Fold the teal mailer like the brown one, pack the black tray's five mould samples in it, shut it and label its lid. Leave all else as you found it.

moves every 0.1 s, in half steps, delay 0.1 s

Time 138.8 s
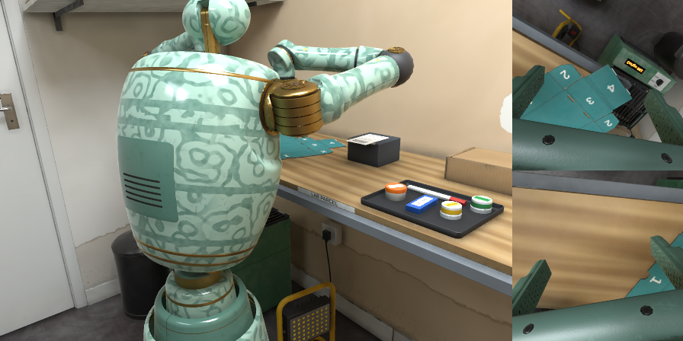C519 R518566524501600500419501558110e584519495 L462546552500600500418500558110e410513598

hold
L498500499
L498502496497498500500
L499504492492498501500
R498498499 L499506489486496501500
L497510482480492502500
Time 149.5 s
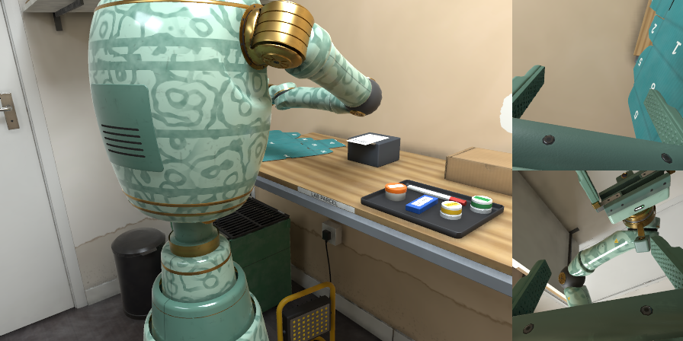C519 R477537583424496564473592473110e564536489 L477557616594500535500600500110e399490589

R568540566408550572500
R562546551410550569500
R553552533413550565500
R546556517415550562500
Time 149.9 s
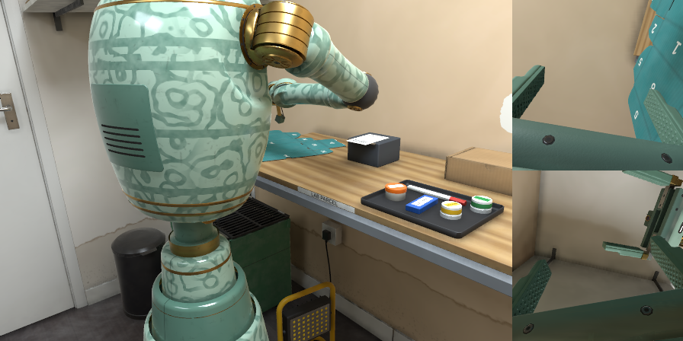C519 R491546598448516584423533446110e562532492 L477557616594500535500600500110e399490589

R537558502415550560500e495474519
R530556486419550555500e496468520
R526552472422550547500e498468519
R522544461425550542500e498466519
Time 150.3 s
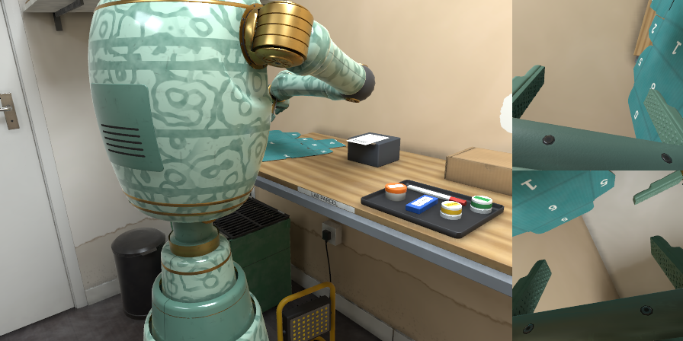C519 R500560599464553577409462484110e561526497 L477557616594500535500600500110e399490589

R521536452427550533500e498462519
R524526445430550525500
R528514440434550518500
R534500440440548510500
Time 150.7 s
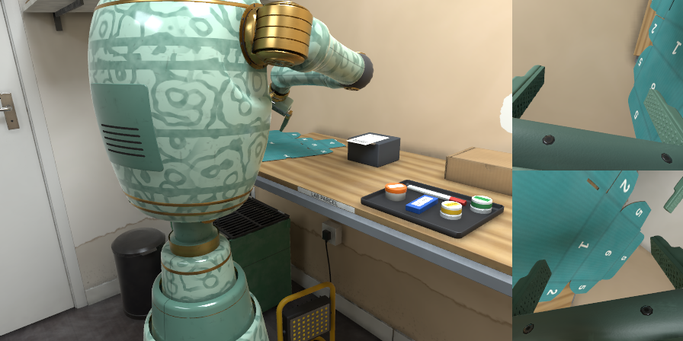C519 R505567589473581552424449540110e561518500 L477557616594500535500600500110e399490589

R535490441446546502500
R534484445453542498500e498460512
R533478450461536494500e497468510
R534476455466532491500e498466509
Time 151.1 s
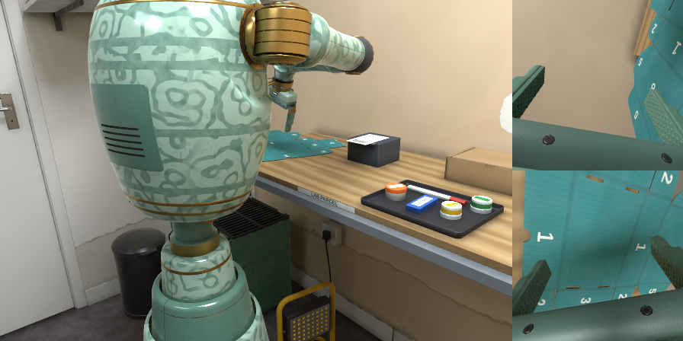C519 R511566578483594528442467574110e562511502 L477557616594500535500600500110e399490589

R532474461472528490500e499464507
R528474466476524491500e498470506
R526474472480520489500e497476503
R522478477485518490500e497480503
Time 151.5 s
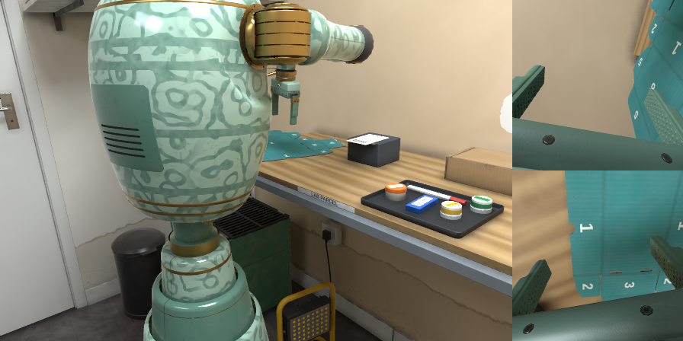C519 R519561569494600508459490591110e562503503 L477557616594500535500600500110e399490589

R515484481488514493500e497484503
R513486487492508494500e499488502
R506492492495504496500
R503496497
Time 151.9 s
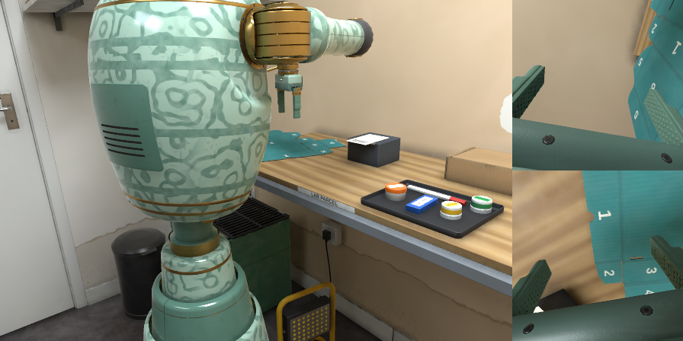C519 R522558566499600501466499594110e561501504 L477557616594500535500600500110e399490589

hold
hold
hold
B499502499
B498507497
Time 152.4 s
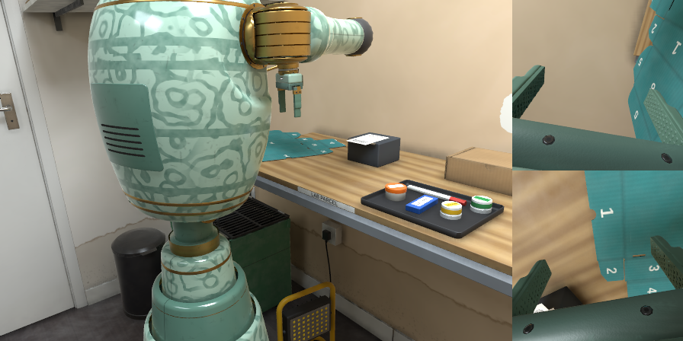C519 R522557566500600500467500595110e561500504 L477557616594500535500600500110e399490589

R498498499 B497515493
B496522490
B494528487
B492533485
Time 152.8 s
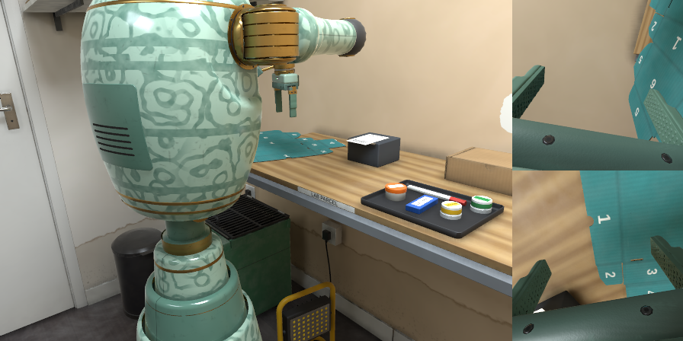C519 R517557567500600500470500595110e554500504 L473557619595500532500600500110e395490594

B491538482
B491542480
B491545479
B490548478
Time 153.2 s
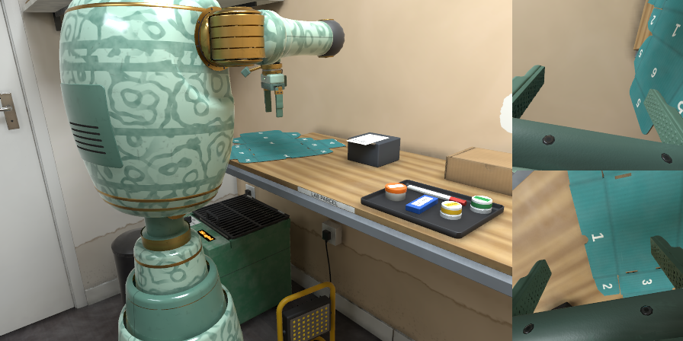C519 R506557571500600500475500597110e540500506 L465557625596500527500600500110e386490605

B489549478
B489549477
B490548478
B491545479
